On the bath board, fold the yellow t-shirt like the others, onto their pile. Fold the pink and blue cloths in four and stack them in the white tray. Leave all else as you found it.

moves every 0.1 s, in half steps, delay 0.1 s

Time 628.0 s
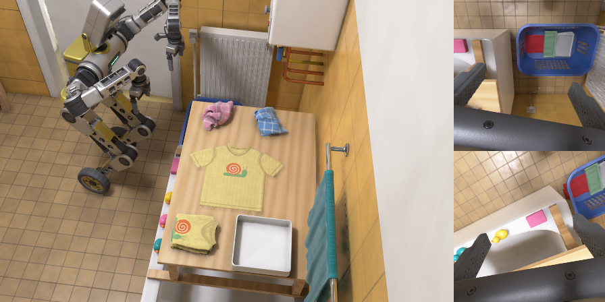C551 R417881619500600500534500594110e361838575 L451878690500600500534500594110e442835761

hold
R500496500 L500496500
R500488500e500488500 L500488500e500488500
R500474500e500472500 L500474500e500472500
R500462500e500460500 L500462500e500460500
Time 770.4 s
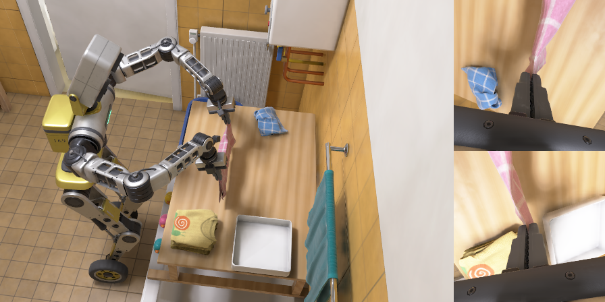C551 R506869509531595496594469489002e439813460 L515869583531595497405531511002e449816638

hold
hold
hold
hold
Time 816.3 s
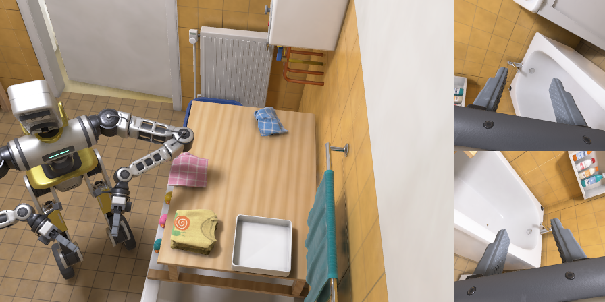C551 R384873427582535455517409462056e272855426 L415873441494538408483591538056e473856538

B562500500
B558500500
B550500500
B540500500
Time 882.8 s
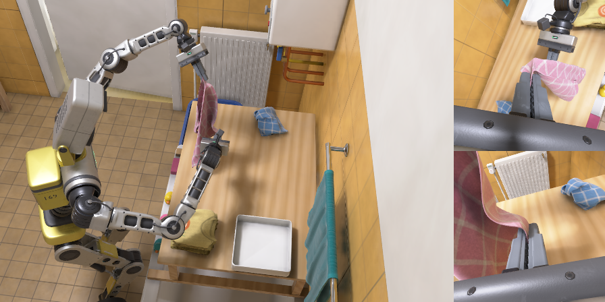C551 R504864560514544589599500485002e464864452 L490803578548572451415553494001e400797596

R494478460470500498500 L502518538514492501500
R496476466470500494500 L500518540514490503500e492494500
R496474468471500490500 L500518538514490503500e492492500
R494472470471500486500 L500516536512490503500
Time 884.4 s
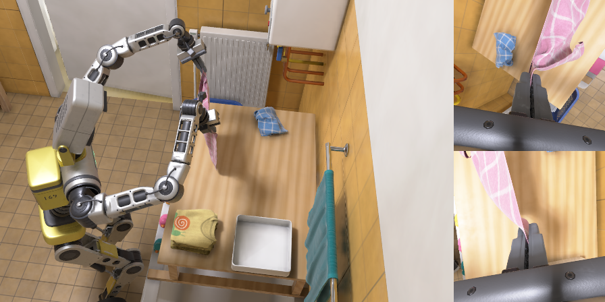C551 R498834544536589529592461506002e461820467 L487822612547588489412545487001e396800604

R490456503481494491500 L484528533504494506500
R492466502486496493500 L488520527504496504500e497514516
R496482500492498498500 L495512516
L498506508502498502500
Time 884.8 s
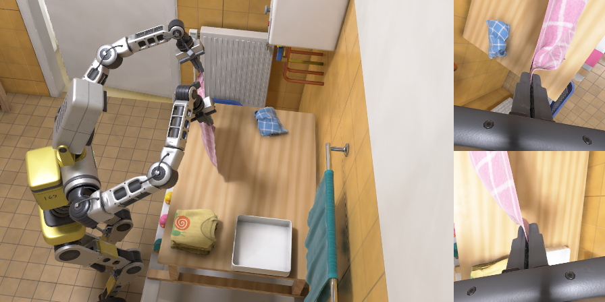C551 R496826545540590520589458514002e457813473 L485826616544590492411543486001e395802607

hold
hold
hold
hold
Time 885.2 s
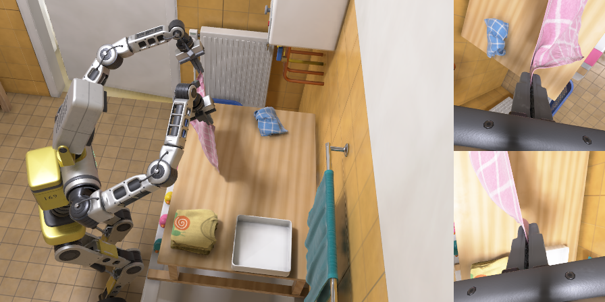C551 R496826545539590519589458514002e457813474 L485827616543590492410542486001e395802607

hold
B500500498
B500500488
B500500472
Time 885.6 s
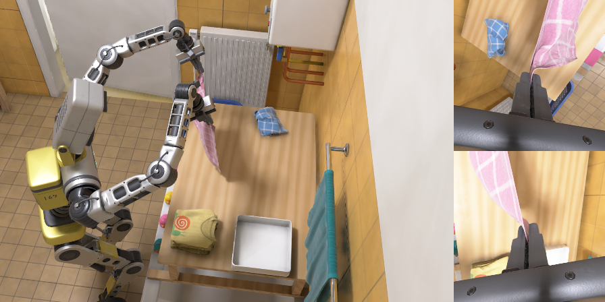C551 R497826542540590518590458512002e456813473 L487827614543590491410542488001e396802606

R504500492 L502498500 B500500454
L504498500 B500500442
R504500492 B500500438
L502500502 B500500442
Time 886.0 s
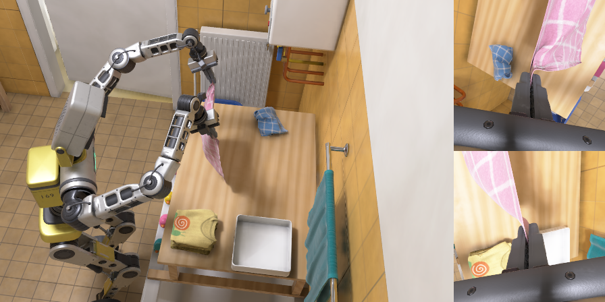C551 R501826521542590513591458499002e451813458 L503826594541590485409542502001e412802599

L500500504 B500500453
B500500469
R500502500 L500500508
R500502502 L497500510
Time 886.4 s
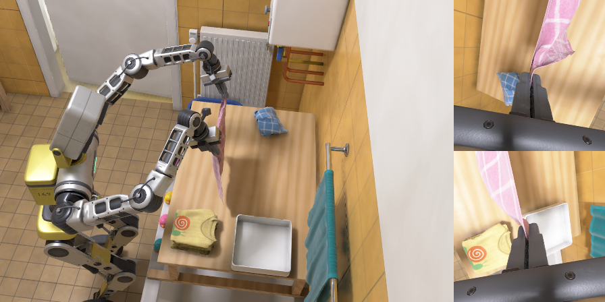C551 R502826507543590509590458490002e446813449 L511826579540590481410542511001e422802594

hold
hold
hold
R500500500500500500500 L500500500500500500500
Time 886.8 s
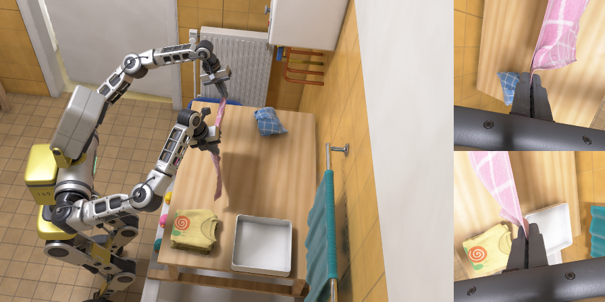C551 R502826508543590508590458490002e446813450 L510826580540590481410542510001e421802595

hold
hold
hold
hold
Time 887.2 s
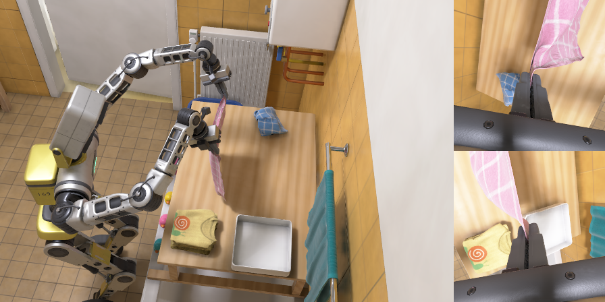C551 R502826508543590508590458491002e446813450 L510827580540590480410542510001e421802595

hold
hold
hold
hold
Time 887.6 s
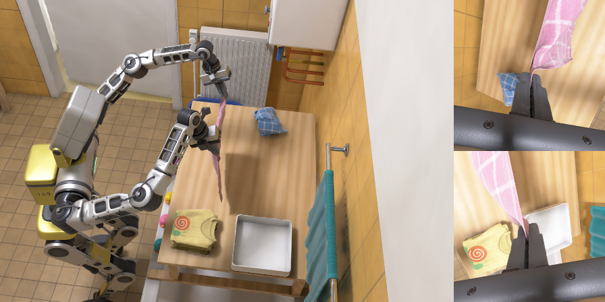C551 R502826508543590508590458491002e446813450 L510827580540590480410542510001e421802595

hold
hold
R506502496 L506498500
R510502497 L510498501
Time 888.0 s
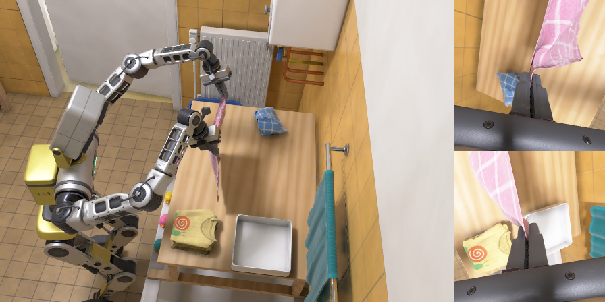C551 R502826508543590508590458491002e446813450 L511826580540590480410542510001e421802594

R518502497502500498500 L516500499502500498500
R522500497502500496500 L520502499502500496500
R522502497 L522500497500498496500
R522502497500502496500 L522498497500498496500
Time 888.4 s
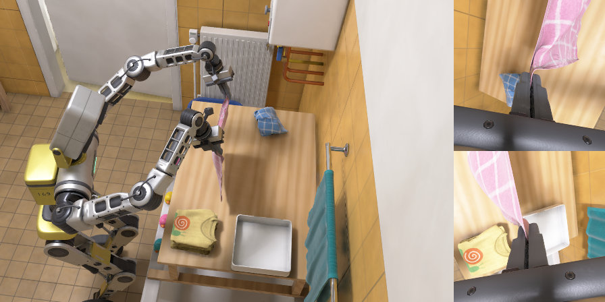C551 R506826508544589508590456491002e446813452 L514827579541589481411544510001e424803591

R524502497 L522500499
R524500495502500496500 L524500499502500496500
R524500497502500496500 L524500497500500496500
R524502497 L520498497500500496500
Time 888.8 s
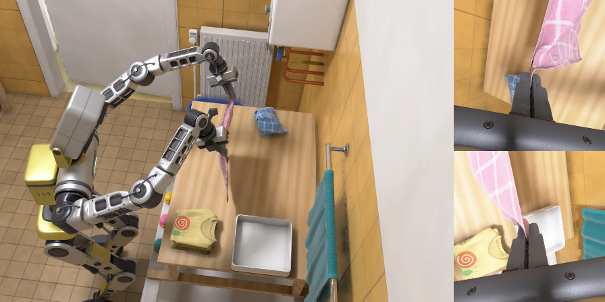C551 R511826507547588508588454491002e446813454 L519826578543588481412546510001e429806586

R520502499 L516500499
R514502497502500498500 L512500499
hold
R502500498500500498500
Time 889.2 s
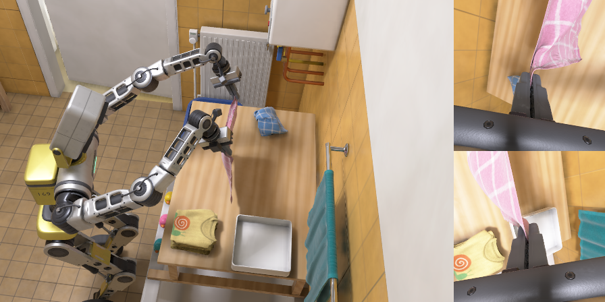C551 R514827507547588509588453490002e446813455 L522827578544588481412546510001e432808581

hold
hold
hold
hold
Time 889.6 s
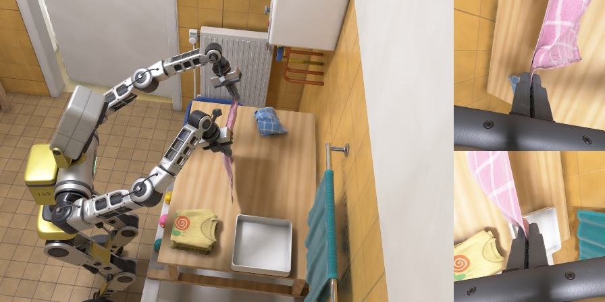C551 R514827507548587508588453491002e446813455 L522826578544588481412546510001e432808581

hold
hold
hold
hold
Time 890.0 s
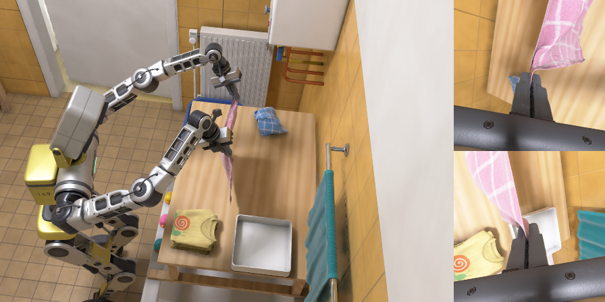C551 R514827507548587509588453491002e446813455 L522826578544588481412546510001e432808581

hold
hold
hold
hold
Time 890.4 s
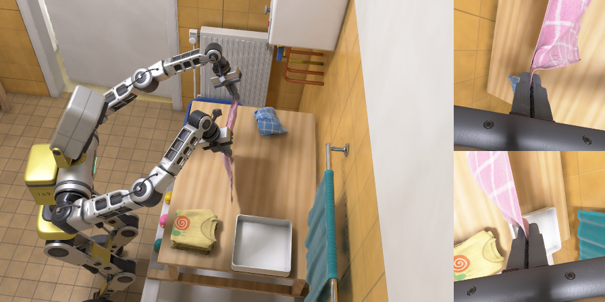C551 R514827507548587509588453491002e446813455 L522826578544588481412546510001e432808581

hold
hold
hold
hold
hold
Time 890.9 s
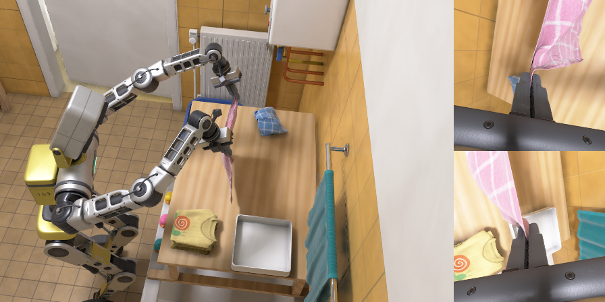C551 R514827507548587509588453490002e446813455 L522826578544588481412546510001e432808581

hold
hold
hold
hold
hold
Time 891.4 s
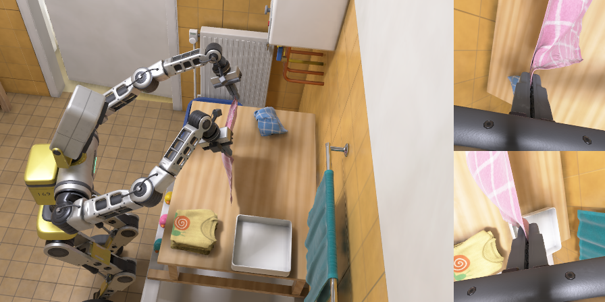C551 R514827507548587509588453490002e446813455 L522826578544588481412546510001e432808581

hold
hold
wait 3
R490500501500502502500 L492500504
R478500503 L478500505502500502500
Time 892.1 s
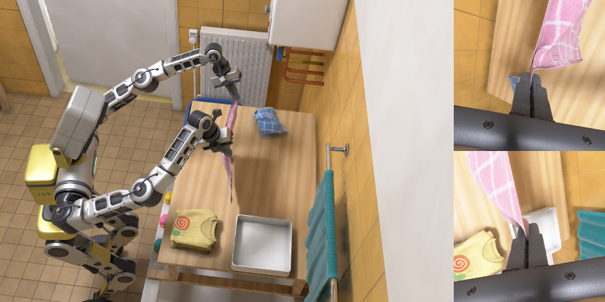C551 R513827507547588508588454490002e446813455 L521827578544588481412546510001e431807583

R464498504500500504500 L463498508502500504500
R454498503500500506500 L454498505504498504500
R450500505500502508500 L450500505504498506500
R448500505500502508500 L446502507502500506500
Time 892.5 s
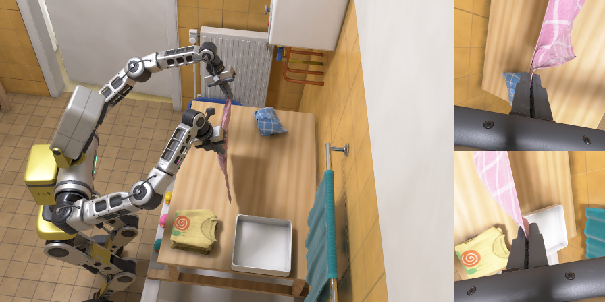C551 R504827509544589508590457490002e446813451 L512826579541589483410543510001e422802593

R450500505500500508500 L447502507502500506500
R450500505500500506500 L447500507504500506500
R448500505500502506500e493484486 L447500507504500508500e462486526
R448500505500502508500e487476483 L447502507502500508500e463488524
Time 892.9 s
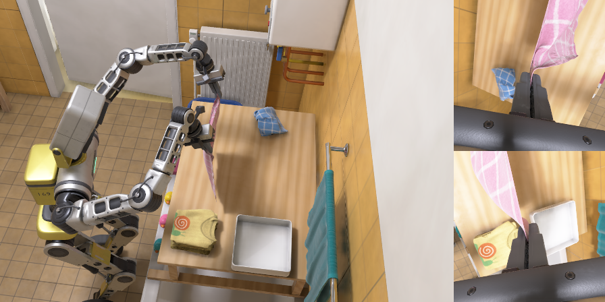C551 R493827510540591507591461489002e445811448 L501827581537591484409539511001e413800601

R450500505500500508500e487474485 L448502505502498506500e466498528
R450502505500500508500e487476487 L449502507504498506500e470506530
R448502505500500508500e485474485 L447502507504500506500
R446502505500500506500e483472485 L444502507502500508500
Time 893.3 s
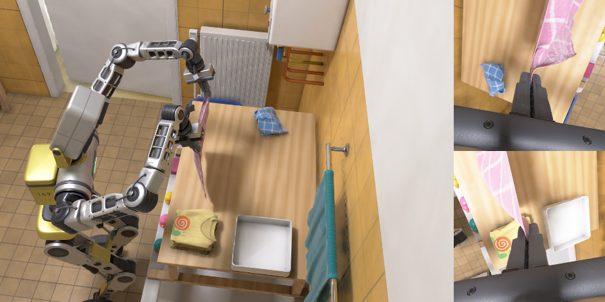C551 R482827511535593507593466489002e442806445 L490827582534593486407535511001e406800607

R440502506502500506500e483474485 L440504506502500508500
R436506506502502506500 L436506506500500506500
R436508506502500506500 L436508506500500506500e464522536
R438508506500500506500 L435508508502500508500e468526534
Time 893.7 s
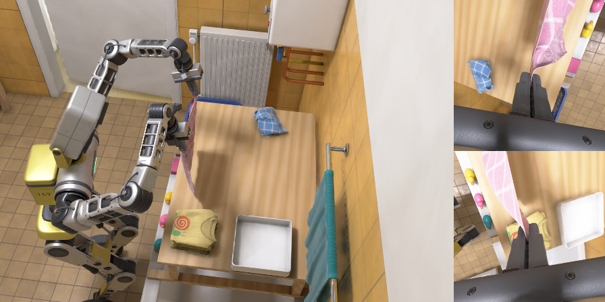C551 R469828513532595507595469489002e439802442 L477828583530594486406531510001e397802614

R444510505500500508500 L444512507502500508500
R452512503502500508500 L450512505502500506500
R464514502502500506500 L464514504502500506500
R476516503500500506500 L476518503502500508500
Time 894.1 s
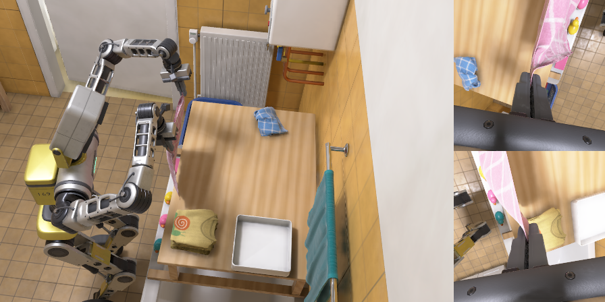C551 R458831514527596508596474488002e439802442 L466831585526596487404527511001e392806619

R492528502500500508500 L492528502500500508500
R504540500502500508500 L504540500500500506500
R514544497502500506500 L514546501502500506500
R520542497502500504500 L518544499502500506500
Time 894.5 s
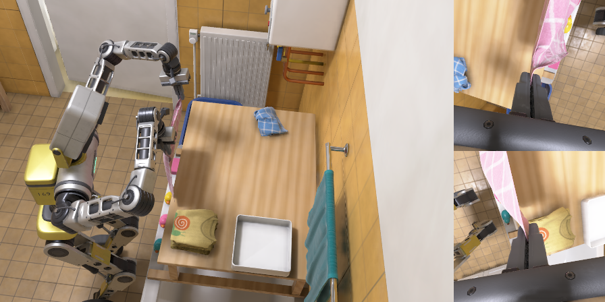C551 R458838514522597508597479488002e442806441 L466838585521597488403522511001e393808621

R526538498500500504500 L526538498
R534534496500500504500 L536532498500500502500
R542530495 L542530497500500504500e531492482
R544528495502500502500 L544528495502500504500
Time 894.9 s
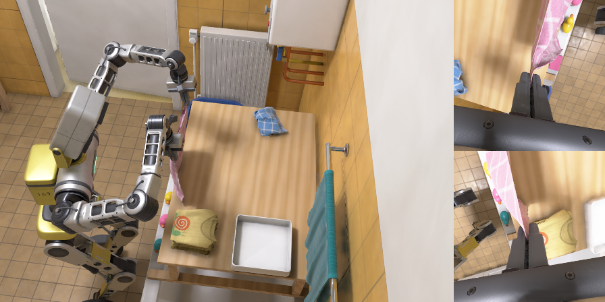C551 R465846513520598508598481489002e444811440 L473846584518598487402519511001e399809618

R542528495502500504500 L542528497
R540528496 L540530498500500502500
R538530496500500502500 L538530498500500502500
R538532496 L538530496
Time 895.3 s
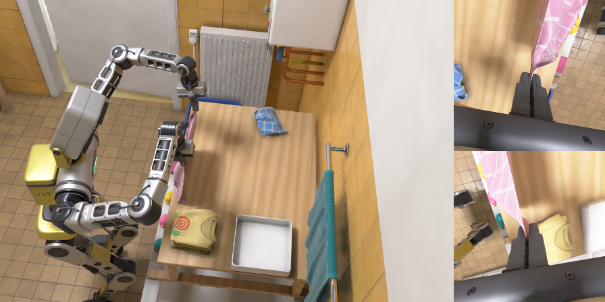C551 R475853512517598509598484488002e446815440 L483853583515598488402517511001e406809614

R538530496500500502500 L538532496
R536530496 L538532496502500502500
R536530496 L536532498
R538532494502500502500 L536530496500500502500
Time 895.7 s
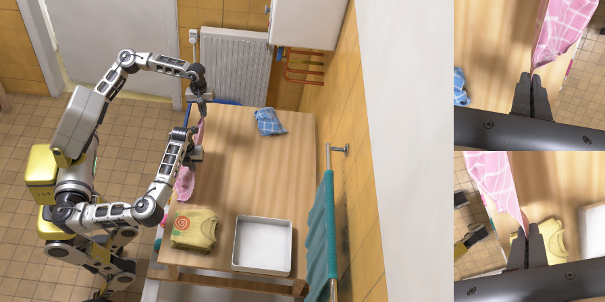C551 R482859511517598508598484489002e448819441 L490859582514598488402516511001e414811610

R538532494 L538530496500500502500
R538532496500500502500 L538532496
R536530496 L538532496
R536530496 L538532498
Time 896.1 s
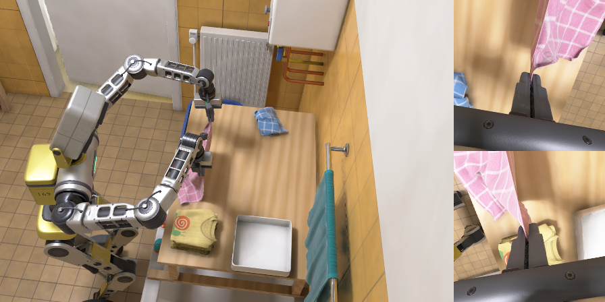C551 R490865510515599509598486489002e450824442 L498865581513598488402515511001e421814605

R536532496 L538532496
R538532496 L536532496
R538532496 L536532496
R538530496 L538532498
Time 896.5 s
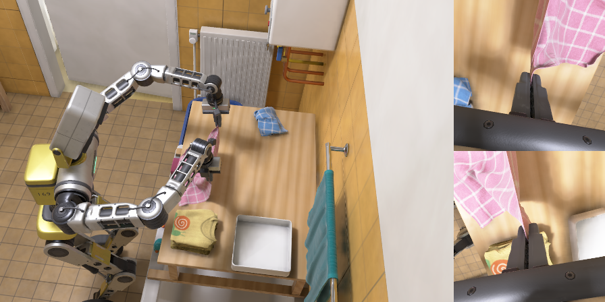C551 R498872509515598509598486489002e451828445 L506872580513598488402515511001e428819599

R536532496 L538532498
R536530494 L536530496
R530526496 L530526498
R522518497 L522518499
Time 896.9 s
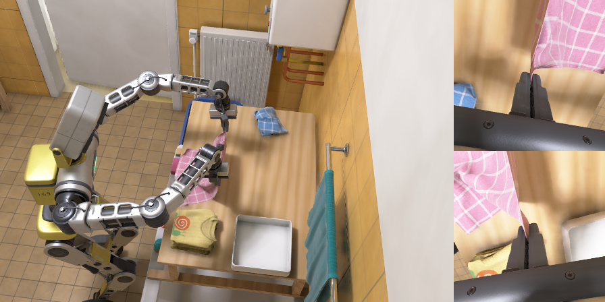C551 R506879508515598509598486489002e452832448 L514879579513598488402515511001e435825592

R510510499 L510510501
hold
hold
hold
